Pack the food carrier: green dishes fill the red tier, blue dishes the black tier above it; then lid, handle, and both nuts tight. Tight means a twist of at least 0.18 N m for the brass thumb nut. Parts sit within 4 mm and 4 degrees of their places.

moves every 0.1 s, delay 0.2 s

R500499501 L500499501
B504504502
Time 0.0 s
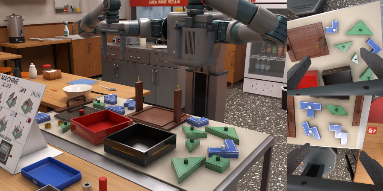C517 R460565646500600500427500568128e417532711 L548553549500600500573500432128e624523544

B512514507
R501500499 L501500499 B522526513
B530534517
B533537518
B529533516
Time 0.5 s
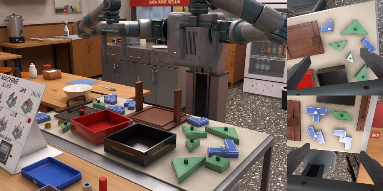C517 R462565635500600499425500566128e418532700 L553552540500600499575499434128e628523538

B520523511
B508510506
hold
hold
hold
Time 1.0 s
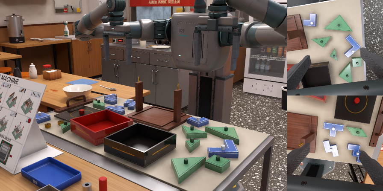C517 R468565613499600500422499563128e420532674 L562553522500600500578500437128e638522522

hold
hold
hold
hold
hold
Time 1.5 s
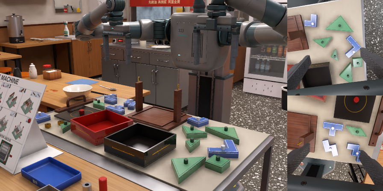C517 R468566612500600500422500563128e420532674 L562554521500600501578500437128e638523522

hold
hold
hold
hold
R502499495500500500460e501494497 L497499496500498500460e498495500
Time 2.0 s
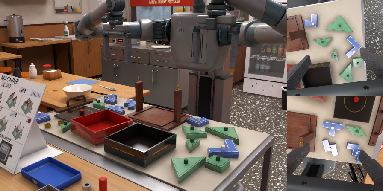C517 R468566613500600500422500563128e420532674 L562553522500600500578500437128e638523522

R503499486500501500460e503485494 L493499489500495500460e496489500
R505499470500502500460e507472484 L486499475500491500460e492479501
R506502456500503500460e511464476 L480502463500487500460e486475501
R508512444499503500460e516466467 L477512455499484500460e483475501
R509524438499504500477e519483458 L476526453499483500467e481489499
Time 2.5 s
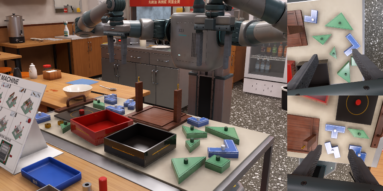C517 R469566606500600501423500564054e421527671 L559553517500600501582500442074e638519522

R509534434499504500500e522503451 L477542455499484501500e478506495
R510539433499504500500 L477553456499484501500e475519493
R510541432499504500500 L477560458499485501500
R510542433 L478562458498485500500
R510541433498503501500 L478562459498485500500
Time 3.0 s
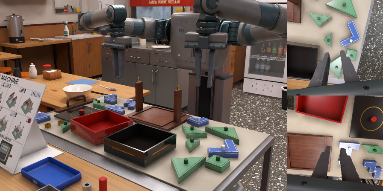C517 R472577578500600501427499568024e429521653 L548568497500600501593500464027e629516521

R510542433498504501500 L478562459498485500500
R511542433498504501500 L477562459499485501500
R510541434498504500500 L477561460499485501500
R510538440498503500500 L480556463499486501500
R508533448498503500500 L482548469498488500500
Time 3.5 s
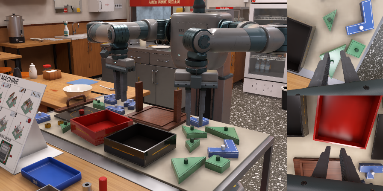C517 R476596549500600502431499572024e444531630 L538595478500600501599500485027e615528519

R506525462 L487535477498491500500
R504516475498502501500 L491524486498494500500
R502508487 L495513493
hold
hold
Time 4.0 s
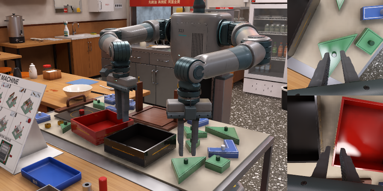C517 R478608530500600501434500575024e462538614 L532613466500600501600500500027e598538521

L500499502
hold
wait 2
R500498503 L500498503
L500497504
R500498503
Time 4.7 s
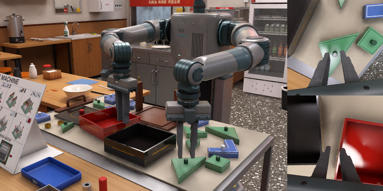C517 R479608529500600500434500575024e463538613 L532614466500600500600500501027e597539521

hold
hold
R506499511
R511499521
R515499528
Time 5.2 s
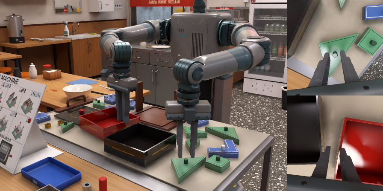C517 R479608529500600500434500575024e463538614 L532614466500600500600500501027e598539521

R515500529
R511503521
R506508511
R502515504501501499500
R501520502
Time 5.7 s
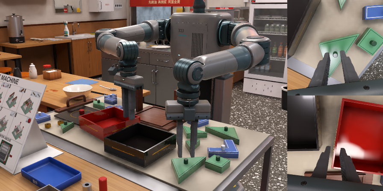C517 R484609539499600499434500575024e455539619 L532613466500600500600500501027e598539521

R500521502
R500517502
R500510502
hold
hold
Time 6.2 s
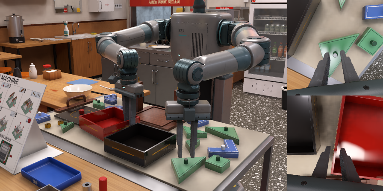C517 R485617539500600500434500575024e456543619 L532614466500600500600500501027e598539521

hold
R500500501500500500476
hold
R500500501
R500499502
R500491502
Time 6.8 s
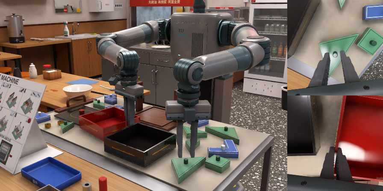C517 R485618539500600500434500575006e456544619 L532613466500600500600500501027e598539521

R500481502
R502467502500502500500
R503460503500504501500
R503466502500504501500
hold
hold
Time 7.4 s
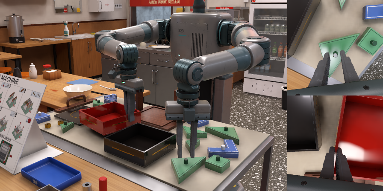C517 R485609539501600500436501577006e455540619 L532614466500600500600500501027e598539521

hold
R500498502501500502500
L501498502
hold
R500496502500501501500
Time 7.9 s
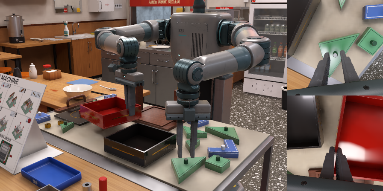C517 R486605539501600500438501578006e455537619 L532614466500600500600500501027e598539521

R502489503500504501500
R506478504500509501500
R511463505500514502500
R515450506500519502500
R517440507501523501500
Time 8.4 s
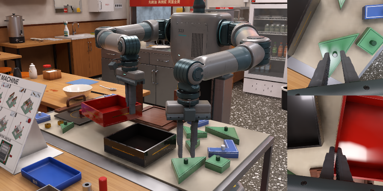C517 R487602539500600500441500581006e455535619 L532614466500600500600500501027e598539521

R519436509501526500500
R521439512500531501500
R524445516500537501500
R525453520500542501500
R526460523501545501500
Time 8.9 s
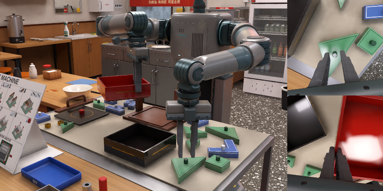C517 R495577542500600500479500598006e458519619 L532614466500600500600500501027e598539521

R523472526501545501500
R521487527501543501500
R516509526501537500500
R512529522501529500500
R506549515501518500500
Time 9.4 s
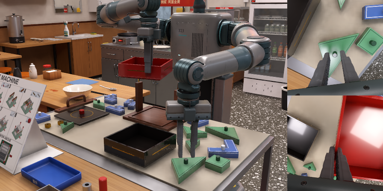C517 R505564551499600499539501592006e458511620 L532613466500600500600500501027e598539521

R503563509501509500500
R501571505
R501572503
R500566503
R500556503
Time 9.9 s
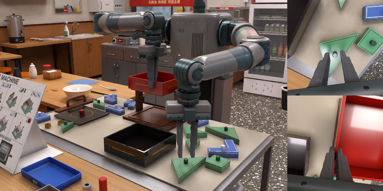C517 R508585556498600499563502578006e454522621 L532614466500600500600500501027e598539521

R500541503
R500527503
R500513502
R500504502
hold
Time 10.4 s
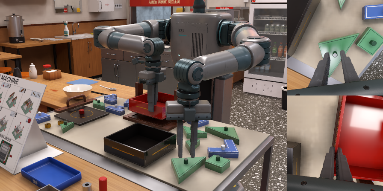C517 R508608556498600499563502578006e453536621 L532613466500600500600500501027e598539521

R500498502501500499500
hold
hold
R500498502502500499500
hold
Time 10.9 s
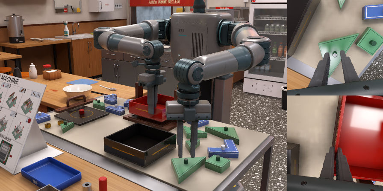C517 R508610556499600499563501578006e453537621 L532613466500600500600500501027e598539521

hold
hold
R500500502 L500503501
R500502503 L500507500
R500504503501501499500 L500512500
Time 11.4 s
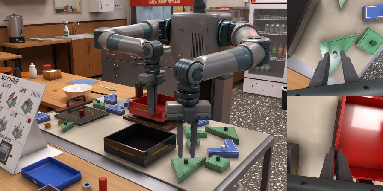C517 R508610556500600500563500578006e453538621 L532614466500600500600500501027e598539521

R500505502 L500513501
R500505502 L500509502
R500504502 L500504502
R500502502
hold
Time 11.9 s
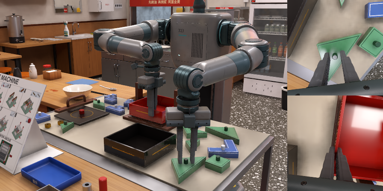C517 R508613556500600500563499577006e453539621 L532619466500600500600500501027e597542521

hold
R500498502500500500500
R500498502
hold
R500499502500500500514 L500498502500500500473
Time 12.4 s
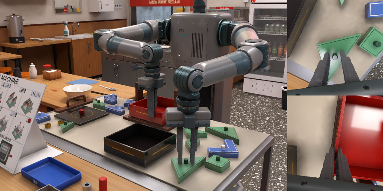C517 R508614556500600500563500577006e453540621 L532619466500600500600500501027e597542521

R500498502
L501499502
hold
R500497501 L501498502
R500491501 L501490502
R500482501 L500480502
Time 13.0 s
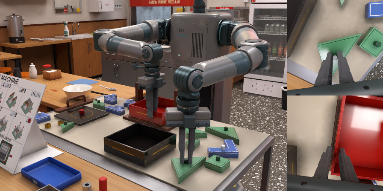C517 R508613556500600500563500577020e453540621 L532619466500600500600500501013e597542521

R500472502 L500466503500499500500
R500467502 L500459504
R500475502 L500467504
R500486502 L500481503
hold
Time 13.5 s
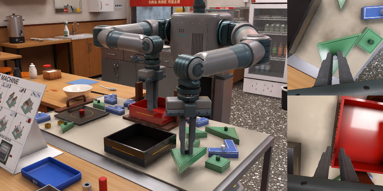C517 R508603556500600500563500577020e453534621 L532607466500600500600500502013e598536521

hold
R500499501
R499498501500500500507 L500496504499499501500
R494497501 L500491512499496501500
R486496501500499500500 L499485523500492500500
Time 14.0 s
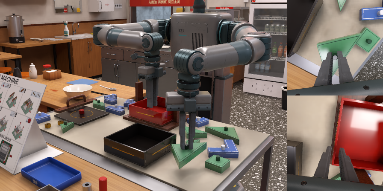C517 R508602556500600500563500577023e453533621 L532606466500600500600500502013e598535521

R471494500 L497477539500487500500
R456494498500498500500 L495472554501482500500
R440497497500498500500 L494469566501478500500
R430503496500497500500 L494468572501475500500
R424507496499497500500 L494468575501473500500
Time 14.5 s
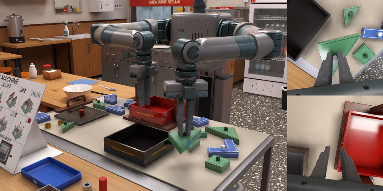C517 R494601555500600500562500579027e447532627 L530598483500600499597501522013e608531519

R422509495499497500500 L494468576501473500500
R421508495499497501500 L494467576502473500500
R422508495500497501500 L494467576502473500500
R422508496500497501500 L494467576501473500500
R422508496499497501500 L494469577501473500500
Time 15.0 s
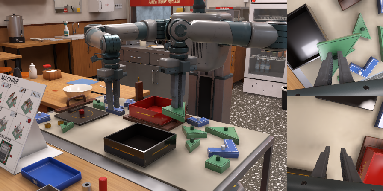C517 R464604553501600500559499581027e440534635 L528586511500600499583501555013e614526520

R422508495499497501500 L494470578501473500500
R424508495499497501500 L493473578501473500500e476476505
R432512495499497501500 L494476578501472500500
R443515497 L494481579501472500500
R459515498 L494487581501472500500
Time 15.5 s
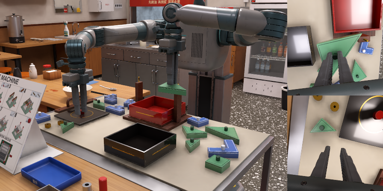C517 R430608551501600501555499584027e439537637 L526573544499600499554501584013e609517521

R474512499 L494494581502472500500
R487506499 L494505576502473500500
R496502500500499501500 L495517567501476500500e456493512
L496535555501481500500e459505510
L496550542501485500500
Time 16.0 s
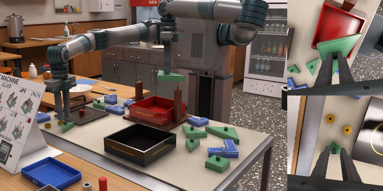C517 R415613550500600500553500585027e443540631 L524572579499600499513501599013e589507526

L498559526501491500500
L499557514
L500544506
L501530502
L501515501
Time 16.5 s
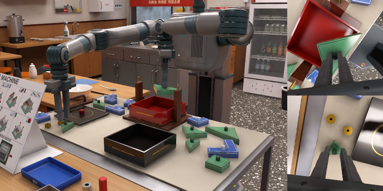C517 R415614550500600500553499585027e444540631 L523593590500600500499500600013e579515528

hold
hold
hold
hold
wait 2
R502499502 L501499501
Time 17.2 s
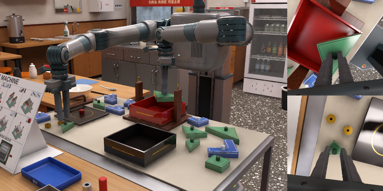C517 R415613550500600500553500585027e443540631 L523599591500600500499500600013e578521527

L501499500
R502499502
R502499501
hold
L501499501
hold
R502501501 L501500501
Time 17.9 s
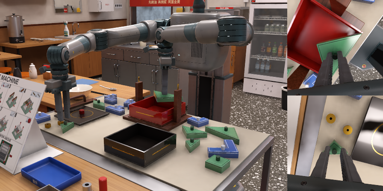C517 R416614550500600500553500585027e443540631 L523599590500600500499500600013e578521527

R503505501 L502503501
R503509500 L502509501
R502512501 L502518501
R501510501 L501521501e500514498
R501506501 L501518501
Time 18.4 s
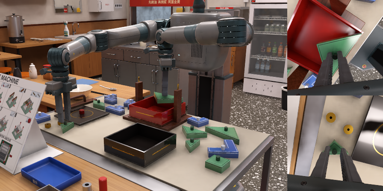C517 R416616550500600500553500585027e444541631 L523601590500600500499500600013e578523527

L501514501
L501513502
L502514502
L502514502
L501510501
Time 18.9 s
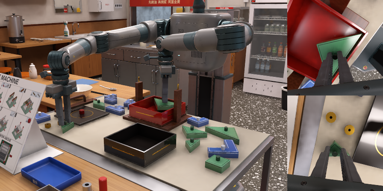C517 R416618550500600500553500585027e444543630 L523609591500600500499500600013e577528527

hold
hold
L501499501
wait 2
R501499502499500500473 L501499501500500500514
R502500502 L501499501500500500506
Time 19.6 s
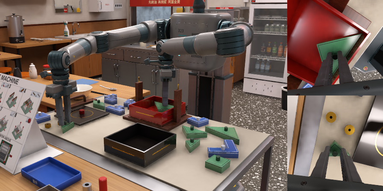C517 R416618550500600500553500585027e445543630 L524613591500600500499500600013e577531527

hold
R501498502 L501497501
R502491502 L501491500
R503481501 L501482500
R506467500500497500500 L500472501
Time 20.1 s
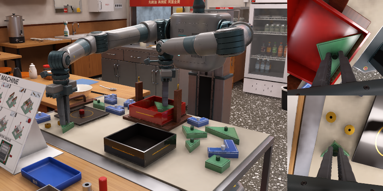C517 R416618550500600500553500585013e444543631 L524612591500600500499500600019e577531527

R510460499500494500500 L501468502
R509468500 L501475502
hold
hold
hold
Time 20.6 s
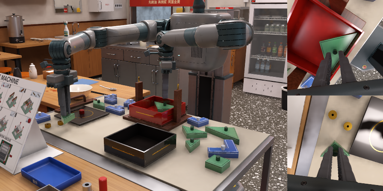C517 R418606549500600500549500587013e443536632 L524602591499600500499500600019e578524527

hold
R512496502500492500500 L507498498500500500508
R525493504500483501500 L515496494e516497495
R542490506500471500500 L528493487500499500500e534494489
R555487509500461500500 L539492479e548494487
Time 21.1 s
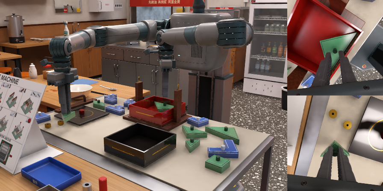C517 R419606549500600500547500588013e443536632 L524602591500600500499500600028e578524527

R564485513500453499500 L549497469500498500500e565502485
R569483516500448499500 L552504461500497500500e575507487
R570483520501446499500e494490508 L548510453500497499500e579511490
R569483524501445499500 L540512448500497499500
R566483528501445499500 L529512443
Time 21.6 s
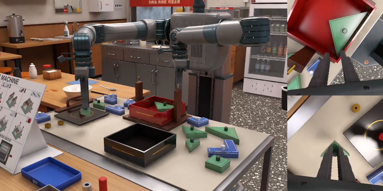C517 R442601552499600499491501600013e437533638 L540600580499600500497500600027e600522521

R564484531501445499500 L519512439499497499500
R562484534501445499500 L508512435499497500500
R560483538501445500500 L498512433499497500500e523506503
R558483542501445500500 L491515438499498500500
R556483545501445500500 L488517447499498500500
